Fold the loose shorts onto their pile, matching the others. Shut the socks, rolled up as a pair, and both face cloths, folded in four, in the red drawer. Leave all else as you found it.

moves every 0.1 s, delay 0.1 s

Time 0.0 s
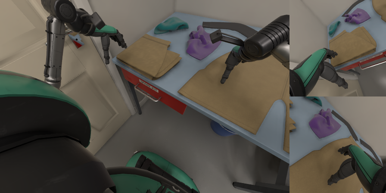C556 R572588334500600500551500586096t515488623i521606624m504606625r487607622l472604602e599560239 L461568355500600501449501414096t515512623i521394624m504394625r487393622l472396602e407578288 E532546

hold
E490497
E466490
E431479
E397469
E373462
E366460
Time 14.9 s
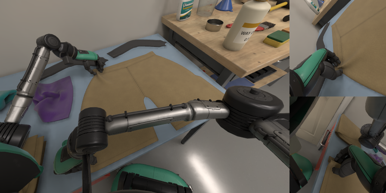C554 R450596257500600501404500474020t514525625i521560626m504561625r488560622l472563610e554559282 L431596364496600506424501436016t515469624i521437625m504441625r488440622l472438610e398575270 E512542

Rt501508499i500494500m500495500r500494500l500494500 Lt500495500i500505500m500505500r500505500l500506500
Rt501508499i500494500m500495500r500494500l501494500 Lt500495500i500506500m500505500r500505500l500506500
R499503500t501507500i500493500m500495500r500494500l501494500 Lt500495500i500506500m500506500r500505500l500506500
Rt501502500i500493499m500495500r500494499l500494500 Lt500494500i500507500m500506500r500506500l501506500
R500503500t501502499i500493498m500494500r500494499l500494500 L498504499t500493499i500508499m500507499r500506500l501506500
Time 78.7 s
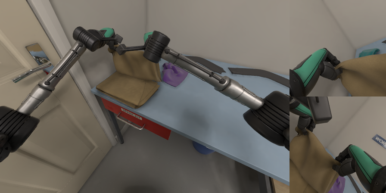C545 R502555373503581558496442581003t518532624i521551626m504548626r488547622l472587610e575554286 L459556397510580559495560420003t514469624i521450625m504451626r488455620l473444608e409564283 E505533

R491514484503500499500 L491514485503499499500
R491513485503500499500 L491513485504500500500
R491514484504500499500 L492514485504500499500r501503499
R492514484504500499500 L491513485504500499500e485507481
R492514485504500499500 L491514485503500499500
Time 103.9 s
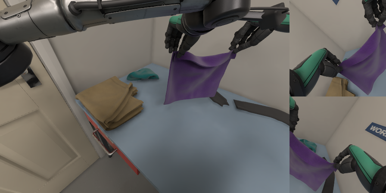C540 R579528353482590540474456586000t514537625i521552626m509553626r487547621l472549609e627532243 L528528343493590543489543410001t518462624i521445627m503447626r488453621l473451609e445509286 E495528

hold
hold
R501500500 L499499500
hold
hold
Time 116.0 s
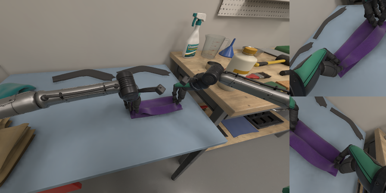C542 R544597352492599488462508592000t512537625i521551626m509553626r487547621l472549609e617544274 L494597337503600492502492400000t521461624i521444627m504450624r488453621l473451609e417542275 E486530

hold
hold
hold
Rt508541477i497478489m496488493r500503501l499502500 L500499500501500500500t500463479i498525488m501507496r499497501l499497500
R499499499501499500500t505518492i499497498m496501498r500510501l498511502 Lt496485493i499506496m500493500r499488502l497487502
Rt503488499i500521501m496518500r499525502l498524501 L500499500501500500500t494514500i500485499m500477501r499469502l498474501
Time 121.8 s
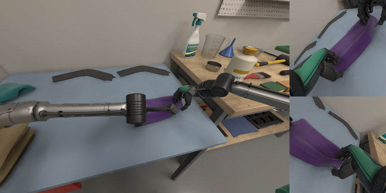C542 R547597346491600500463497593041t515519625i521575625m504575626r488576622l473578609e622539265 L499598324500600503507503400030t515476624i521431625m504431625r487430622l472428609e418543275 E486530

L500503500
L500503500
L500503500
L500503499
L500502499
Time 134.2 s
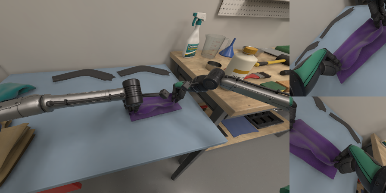C542 R544597355491600498458498591000t514540624i523552626m505542622r488547622l473549609e618543272 L494597337500600502512502401000t513458624i521448626m501449625r487453621l472451610e419543276 E486530

R501500497t501485501i499518500m499526504r499525501l498524501 L500500497t502515500i500488499m502481501r499476501l499479501
R501500496t501475501i499523499m499529504r499526501l500525500 L501499497t501524500i500481500m501482500r499476500l500479500
R502500496t501469502i498522498m500525503r501516499 L501499497t501527501i500478499m502482500r501483500
R502499497t500483500i498515497m500522500r501508498l502509499 L501499497t500515500i500486500m501489500r501492499l501492499
R501500497t500496500i498509498m501516499l501505499 L500500497t500504500i500495500m501494500l501495499e499496500
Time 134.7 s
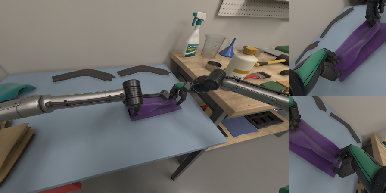C542 R545597353491600498458498591043t515517625i521578625m504572625r487575623l472576610e619542271 L494597336499600502512502401038t515481624i521427625m504429625r487427622l471428610e419543276 E486530

R501500497t500502500i499504498m501512499 L500500497t500499500m500498500
R501500496i499500499r500501500 L501499497i500501500
R501499496i499497500m501502500 L501500497t500499500i500501500
R501499496i500496501m500499500 L501500497
R502499497i500495502m500496501 L500500497
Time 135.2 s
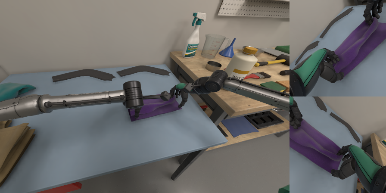C542 R545597351491600498458498591052t515517625i520582624m505586624r487577621l472580609e620542269 L494597334500600502512502401041t515481624i521425625m504425625r487425621l472424609e419542276 E486530

R501500497i501495502m500494501 L500500497
R501500497m500493501 L501499497
R501500496 L501500497
R501500496m500497500 L501499497
hold
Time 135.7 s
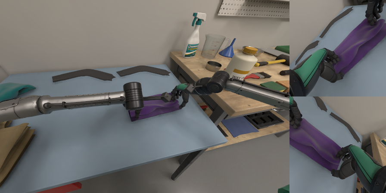C542 R546597350491600498458498591046t515517625i521577626m504578625r487577621l472580609e620541268 L495597333500600502512502401041t515481624i521426626m504425625r487425621l472424609e418542276 E486530

hold
hold
R501488498 L500489499
R501477497 L499478497
R500471497 L496471496
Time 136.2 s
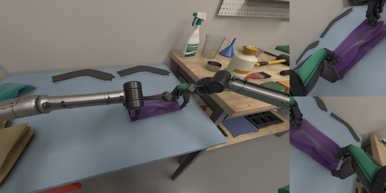C542 R546593349491600498458498591046t515517625i521577626m504578625r487577621l472580609e621539267 L495593332500600502512502401041t515481624i521426626m504425625r487425621l472424609e418541275 E486530

R498473498 L492472497
R497474500 L486475497
R495475501 L481476497e483486492
R494477501 L476477496
R494479500 L474479496
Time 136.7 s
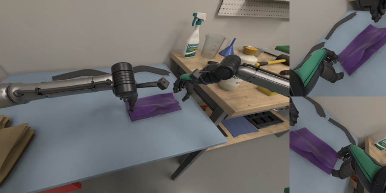C542 R544581349491600498458497591046t515517625i521577626m504578625r487577621l472580609e621538268 L487580330500600502512502401041t515481624i521426626m504425625r487425621l472424609e411535272 E486530

R496487500 L481487497
R498494500
hold
hold
hold
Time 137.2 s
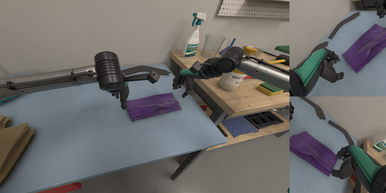C542 R543577349491600498458498591046t515517625i521577626m504578625r487577621l472580609e620538269 L482577330500600502512502401041t515481624i521426626m504425625r487425621l472424609e407534270 E486530

L485497504501499500500t500495500i500505500m500504500r500505500l500505500
L470496509501498499500
L460495511500497498500m500504500l500504500
L460495511500498498500t500496499i500503499m500501500e476498480
L460494511500497498500t501488497i500507498m500503499e479497481
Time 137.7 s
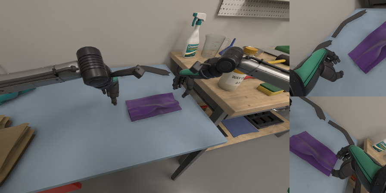C542 R543577349491600498458498591046t515517625i521577626m504578625r487577621l472580609e620538269 L469576334501600502515502401031t515476624i521431625m504429625r487430621l472428609e399534264 E486530

L461494512500497498500t500499500i500501500m500500501e480498481
L461495511500497498500t500494499i500503500m500502500e483500482
L461495512500497498500t499506502i500496501m500500501
L461495511500497498500
L461495511500497498500
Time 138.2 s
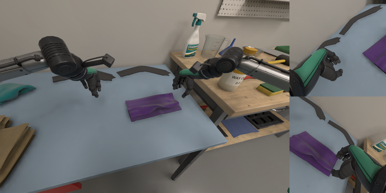C542 R543578349491600498458498591046t515517625i521577626m504578625r487577621l472580609e620538269 L450573339505600503520502402027t515473624i521432625m504431625r487430621l472428609e391534255 E486530

L461495511
L461495512500498499500
L461495511501497498500
L461494511501497498500e492497488
L460495511500497498500
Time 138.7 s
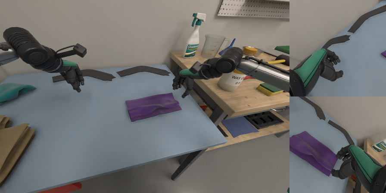C542 R543578349491600498458498591046t515517625i521577626m504578625r487577621l472580609e620538269 L430571345508600503525501403030t515475624i521431625m504431626r487430621l472428609e386534248 E486530

L461494512500497498500
L461495511500497498500
L461495511501497499500
L461495511501497499500
L461494511501497498500
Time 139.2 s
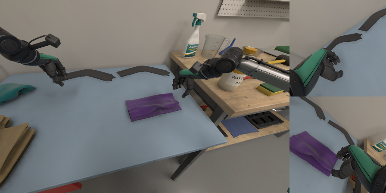C542 R543578349491600498458498591046t515517625i521577626m504578625r487577621l472580609e620538269 L410568350511599504529501404030t515475624i521431625m504431626r487430621l472428609e384534245 E486530

L462494511500497498500
L464495511e502496504
L477497507500499499500
L490498503
hold
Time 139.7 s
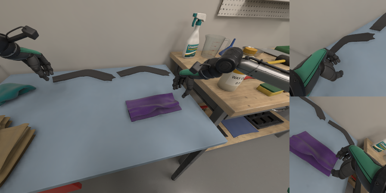C542 R543578349491600498458498591046t515517625i521577626m504578625r487577621l472580609e620538269 L397566354513599504532500405030t515475624i521431625m504431626r487430621l472428609e385533246 E486530

hold
hold
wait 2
B504500509
B512500525
B520499543
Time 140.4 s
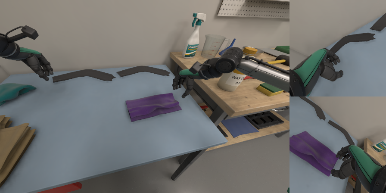C542 R543578349491600499458497591046t515517625i521577626m504578625r487577621l472580609e619538272 L396566355513599505532500405030t515475624i521431625m504431626r487430621l472428609e383533246 E486530

B527499557
B531500567
B533501572
B532500570
L499499498 B529500562
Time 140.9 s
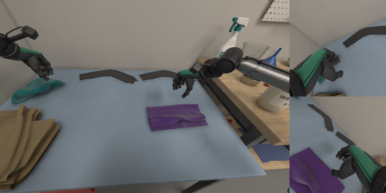C542 R543578349491600498458498591046t515517625i521577626m504578625r487577621l472580609e618538273 L397566354513599504532500405030t515475624i521431625m504431626r487430621l472428609e383533245 E486530

B522500548
B514500531
hold
hold
hold
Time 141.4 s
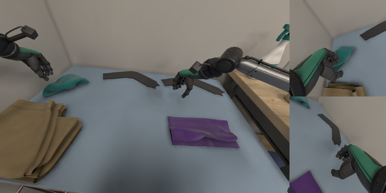C542 R543578349491600498458498591046t515517625i521577626m504578625r487577621l472580609e620538269 L397566354513599504532500405030t515475624i521431625m504431626r487430621l472428609e385533246 E486530

hold
hold
hold
hold
hold
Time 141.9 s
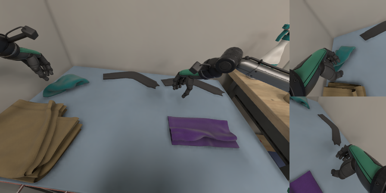C542 R543578349491600498458498591046t515517625i521577626m504578625r487577621l472580609e620538269 L397566354513599504532500405030t515475624i521431625m504431626r487430621l472428609e385533246 E486530

E504500
E523500
E551500
E576500
E584500
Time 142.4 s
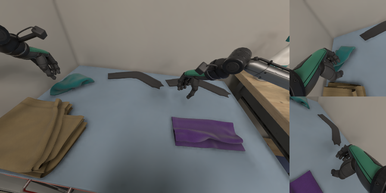C542 R560578342491600500471498596046t515517625i521577626m504578625r487577621l472580609e625538252 L416566368514599503518500402030t515475624i521431625m504431626r487430621l472428609e389533263 E495530

E567500
hold
hold
hold
hold
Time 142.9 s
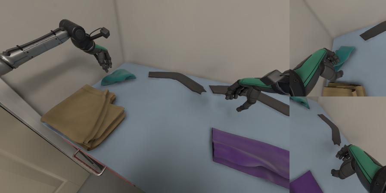C542 R584578325491600502494498600046t515517625i521577626m504578625r487577621l472580609e627538223 L450566383514599500496500400030t515475624i521431625m504431626r487430621l472428609e399533287 E508530

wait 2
L499501501500500501500
L494506505500499504500
L488512510500499507500
L485515513500498509500
L485516514500498510500
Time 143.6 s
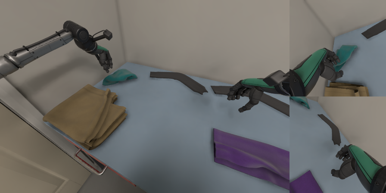C542 R585578325491600502494498600046t515517625i521577626m504578625r487577621l472580609e627538223 L447569386508600499496500400030t515475624i521431625m504431626r487430621l472428609e402534289 E508530

L485516514501498511500
L485516514501498511500
L484516514501498510500
L485514514501498509500
L490509509500499506500
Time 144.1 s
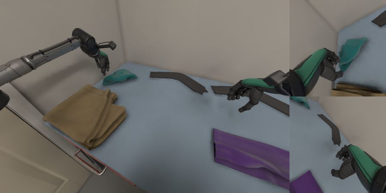C542 R585578325491600502494498600046t515517625i521577626m504578625r487577621l472580609e627538223 L438578393490600500500500400030t515475624i521431625m504431626r487430621l472428609e407535293 E508530

hold
L500499500501500501500
hold
hold
hold
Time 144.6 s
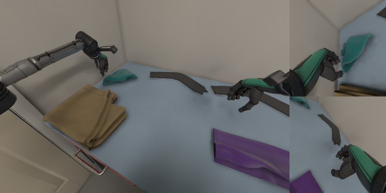C542 R585578325491600502494498600046t515517625i521577626m504578625r487577621l472580609e627538223 L436579395486599500501500400030t515475624i521431625m504431626r487430621l472428609e408535293 E508530

hold
L494508497498502499500
L488516495497504499500
L485522495497505499500
L488522496497506499500
L491522498498505499500
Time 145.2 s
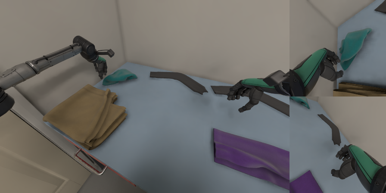C542 R585578325491600502494498600046t515517625i521577626m504578625r487577621l472580609e627538223 L432585393487599498495497400030t515475624i521431625m504431626r487430621l472428609e406538291 E508530

L494522499498504499500
L496523501e502505501
L498523502
L499515502
hold
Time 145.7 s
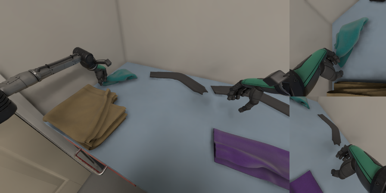C542 R585578325491600502494498600046t515517625i521577626m504578625r487577621l472580609e627538223 L430597393488599496491494401030t515475624i521431625m504431626r487430621l472428609e407541291 E508530

hold
hold
hold
L500501500
hold
L500502500
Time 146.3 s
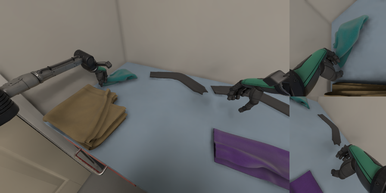C542 R585578325491600502494498600046t515517625i521577626m504578625r487577621l472580609e627538223 L430598394488599496491495401030t515475624i521431625m504431626r487430621l472428609e407542292 E508530

hold
L499502499
hold
L499502499
L500501500
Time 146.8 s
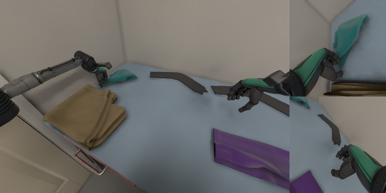C542 R585578325491600502494498600046t515517625i521577626m504578625r487577621l472580609e627538223 L430599394488599496491495401030t515475624i521431625m504431626r487430621l472428609e406542291 E508530

L500502500
L500502500
hold
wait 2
Lt500495500i500503501m500505500r500504500l500505500
Lt500494500i500504500m500506500
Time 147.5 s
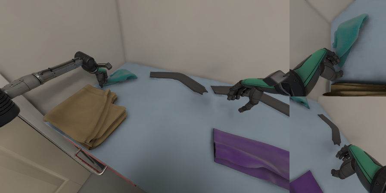C542 R585578325491600502494498600046t515517625i521577626m504578625r487577621l472580609e627538223 L430599394488599496491495401028t515475624i521432625m504431626r487431621l472429609e406542291 E508530

Li500505500m500506500r500505500l500505500
Lt500495500i500506500m500506500r500505500l500505500
Lt500496500m500506500r500505500l500505500
Lt500496500i500505500m500506500r500505500l500505500
Lt500495500i500506500m500506500r500505500l500505500
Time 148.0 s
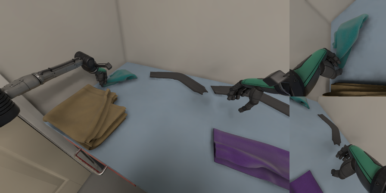C542 R585578325491600502494498600046t515517625i521577626m504578625r487577621l472580609e627538223 L430599394488599496491495401012t515467624i521439626m504441626r487439621l472438609e406542291 E508530

Lt500495500i500506500m500506500r500505500l500505500
Lt500495500i500505500m500506500r500505500l501505500
L499502499t500495500i500506500m500506500r500505500l501505500
Lt500495500i500506500m500506499r500505500l500505500
Lt500495500i500506499m500505499r500505500l500505500
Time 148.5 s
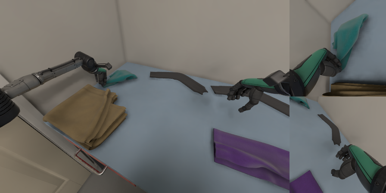C542 R585578325491600502494498600046t515517625i521577626m504578625r487577621l472580609e627538223 L429599394488599496491495401000t515460625i521448626m504451626r487447622l472446609e406542291 E508530

L500501500t500494499i500506498r500505500l500505500
L500501500r500505500l500504500
L500501500t501493498m500502499r500504500
Lt503477489i499512495m501507496
Lt506462478i498520490m501511493
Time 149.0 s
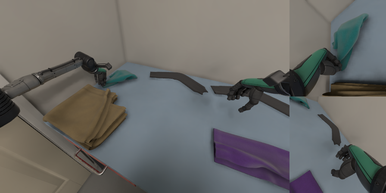C542 R585578325491600502494498600046t515517625i521577626m504578625r487577621l472580609e627538223 L429599394488599496491495401000t514458625i522450625m504452626r487453622l472451609e406542291 E508530

Lt507457473i497524488m501512493
L500502500t507461475m501512493
Li497524487
Lt508463476i497524487
Lm503513493
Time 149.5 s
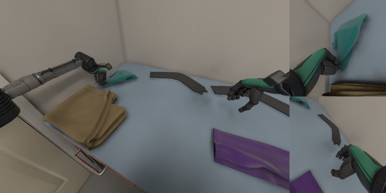C542 R585578325491600502494498600046t515517625i521577626m504578625r487577621l472580609e627538223 L429600394488599496491495401000t512451622i521453625m502452625r487453622l472451609e407542291 E508530

hold
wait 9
L500492499500498499500t508467479i497520489m503511493r500498500l500499500
L501482499501495499500t505487492i499501499m501499498r499491501l497491502
L502477500502491498500t503518502i500483501m501480500r499479502l499477501
L503480500502488498500t503528503i501472502m501474501r498471501l501474500
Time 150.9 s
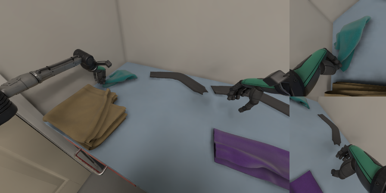C542 R585578325491600502494498600046t515517625i521577626m504578625r487577621l472580609e627538223 L430594393489599496497496400000t513451621i522447626m503448625r487444623l470442611e406541291 E508530

L504483501502485498500t502532503i500477500m501475502r500479500l502480498
L506484503502484499500i499484499m501486500r501489498
L507487504501483499500i499495499r502497499l501496499
L507489504501482499500
L505492503502482498500
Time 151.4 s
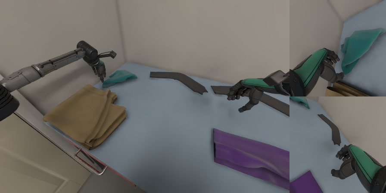C542 R585578325491600502494498600046t515517625i521577626m504578625r487577621l472580609e627538223 L433587395493600497525499403045t515483624i521423626m504423625r488423622l472421609e409538293 E508530

L504494501502482499500l500499500
L501497500502483499500
L500499500502483499500e509496505
L498500500503482499500
L499499501503482499500
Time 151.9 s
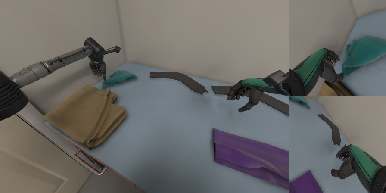C542 R585578325491600502494498600046t515517625i521577626m504578625r487577621l472580609e627538223 L434586395497600500553501415046t515483624i521423626m504423625r488423622l472421609e414537296 E508530

L498500501502482499500
L498500501502484500500
L498500500502490500500
L499500500501496500500
hold
